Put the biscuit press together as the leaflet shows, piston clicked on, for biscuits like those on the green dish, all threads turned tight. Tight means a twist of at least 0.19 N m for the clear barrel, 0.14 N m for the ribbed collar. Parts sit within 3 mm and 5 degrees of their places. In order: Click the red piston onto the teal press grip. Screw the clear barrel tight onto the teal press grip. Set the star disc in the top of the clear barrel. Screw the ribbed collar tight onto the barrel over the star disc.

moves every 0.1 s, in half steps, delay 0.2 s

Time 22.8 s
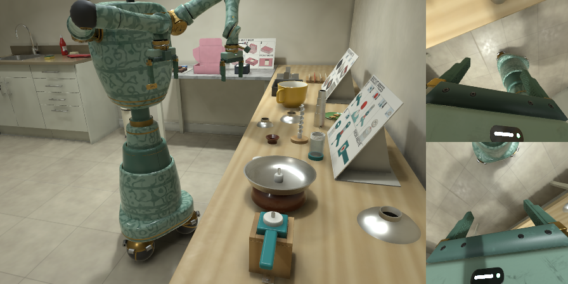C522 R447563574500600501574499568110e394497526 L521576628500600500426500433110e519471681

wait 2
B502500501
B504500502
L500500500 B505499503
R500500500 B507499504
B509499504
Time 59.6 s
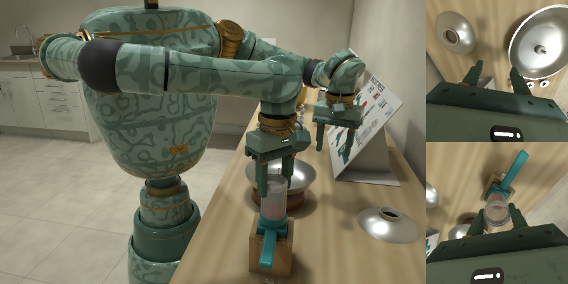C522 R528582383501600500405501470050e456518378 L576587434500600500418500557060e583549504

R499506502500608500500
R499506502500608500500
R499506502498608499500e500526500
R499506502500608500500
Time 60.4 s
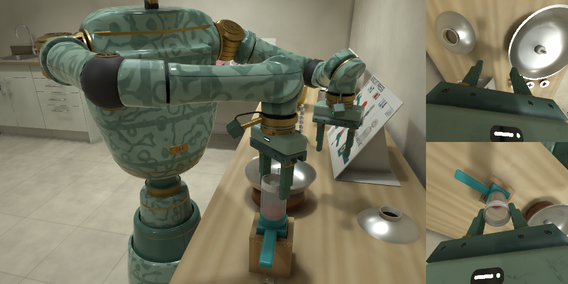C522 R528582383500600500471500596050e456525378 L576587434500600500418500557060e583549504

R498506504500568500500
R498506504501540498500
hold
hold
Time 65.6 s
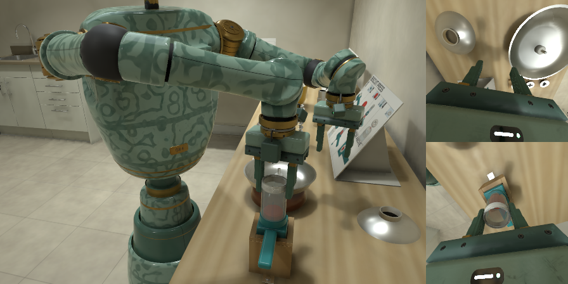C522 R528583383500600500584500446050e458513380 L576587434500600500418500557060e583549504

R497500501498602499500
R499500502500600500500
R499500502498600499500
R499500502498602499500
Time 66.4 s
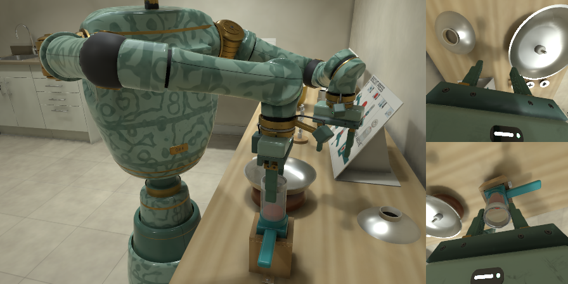C522 R528583383500600500445500416050e457516379 L576587434500600500418500557060e583549504

R499502502498602499500
R499502502498600499500
R497502501498602499500
R497502501498602499500
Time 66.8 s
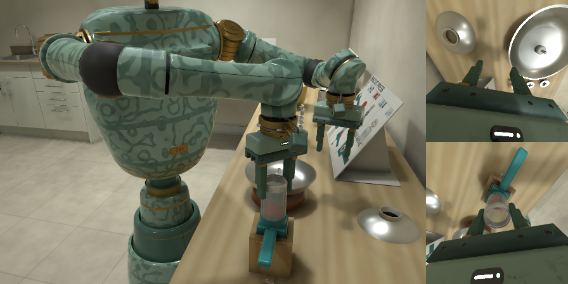C522 R528583383500600500403500477050e456519378 L576587434500600500418500557060e583549504

R499502502500602500500
R498502504500600500500
R498502504498598499500
R498502504500586500500
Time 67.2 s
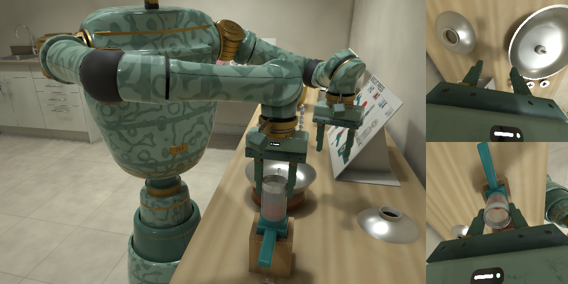C522 R528583383500600500409500542050e456521378 L576587434500600500418500557060e583549504

R498502504500570500500
R497502501500540500500
R496502503502516501500
hold
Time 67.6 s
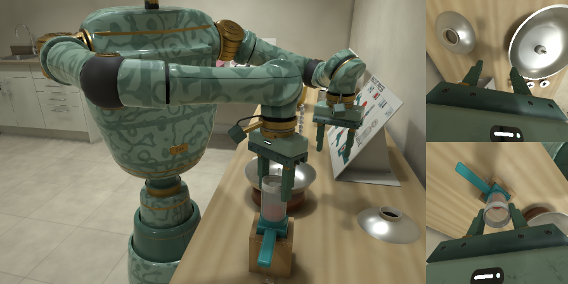C522 R528583383501600499445501583050e456524378 L576587434500600500418500557060e583549504

hold
R496502503501504503515
hold
R499500502
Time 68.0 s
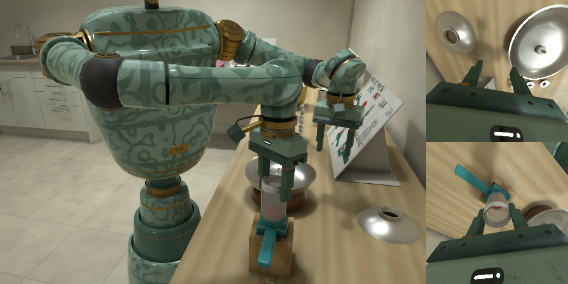C522 R528583383501600500446501584050e456524378 L576587434500600500418500557060e583549504

hold
hold
hold
R500488500500482500500
R500476500500462500500
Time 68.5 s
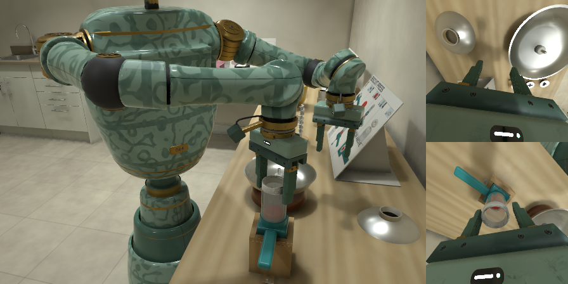C522 R528583383499600500448500585065e456524378 L576587434500600500418500557060e583549504

R500462500500444500500
R498454499500428500500
R497452501502424501500
R499454502502430501500
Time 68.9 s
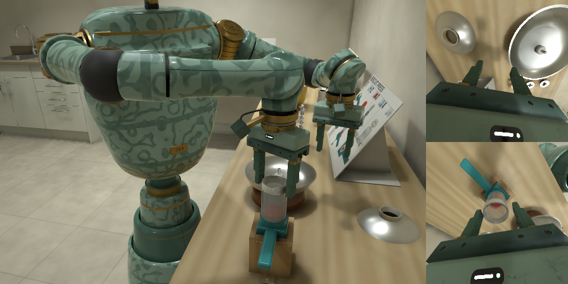C522 R528579383500600500428500569065e456520378 L576587434500600500418500557060e583549504

R500464500500446500500
R500476500500464500500
R500488500500482500500
hold
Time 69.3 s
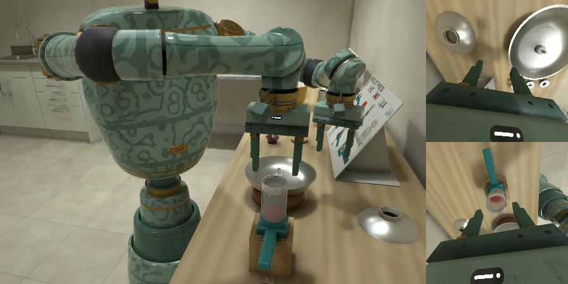C522 R528570383500600500404500526065e456513378 L576587434500600500418500557060e583549504

hold
R499498502500500500500
B499502501
B496506502
B492510503
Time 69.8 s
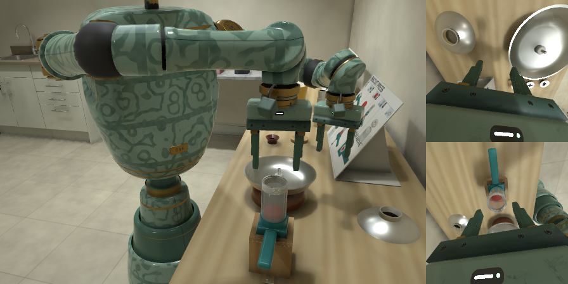C522 R528568383500600500402500518065e456511378 L576587434500600500418500557060e583549504

B489515505
B486519506
B483523508
B481527509
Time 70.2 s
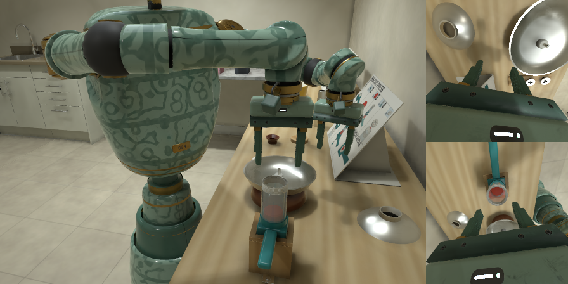C522 R531568390500600500401500517065e460511386 L579587442500600500417500556060e585549514

B479530510
B476533511
B474535512
B473537512
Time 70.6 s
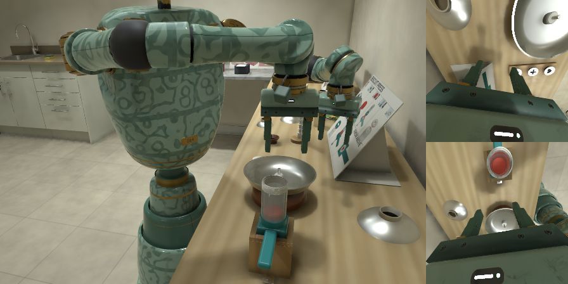C522 R539568406500600500401500514065e469511401 L586587459500600500416500554060e590549532

B472538513
B471539513
B470541514
B471540514
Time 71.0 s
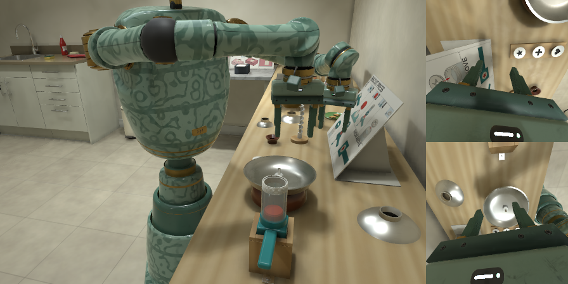C522 R548568425500600500401500511065e476511415 L592587480500600500414500551060e593549550

B471539513
B472538512
B473536512
B475534512
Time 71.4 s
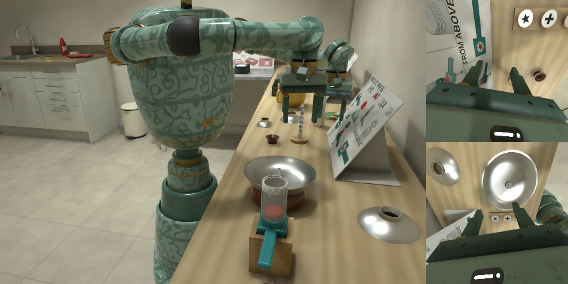C522 R557568450500600500400500507065e486511437 L600587506500600500412500548060e598549576

B477532511
B478530510
B481526509
B484522508
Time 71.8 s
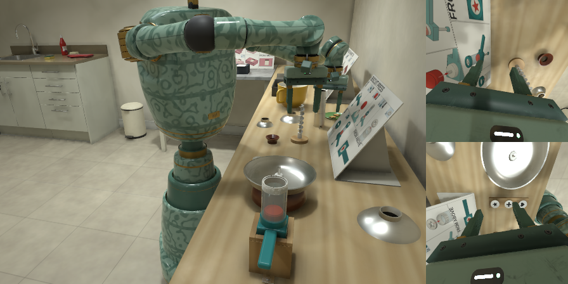C522 R566568473500600500400500503065e495511459 L606587530500600500410500544060e601549603

B487518506
B489514504
B493510503
B496506502
